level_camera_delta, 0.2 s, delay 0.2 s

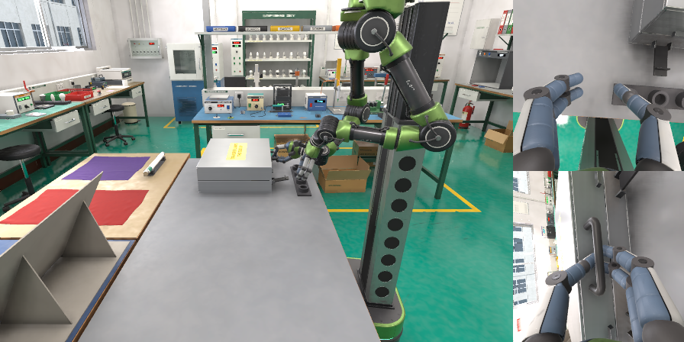R 93 528 1453, -74 46 49, 53 85 -1, 0, tips 0 -7 145, 12 11 148, -12 2 144. L 178 501 1169, -37 93 0, 1 0 100, 44, tips 0 31 146, 12 -30 147, -12 -30 147. Base. Camera 634, 0 39 92, 100 1 0

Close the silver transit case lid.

R504501501500501499505t500494500i500506499m500507500 L501500500500500500499t500499500i500500500m500501500 B500500500
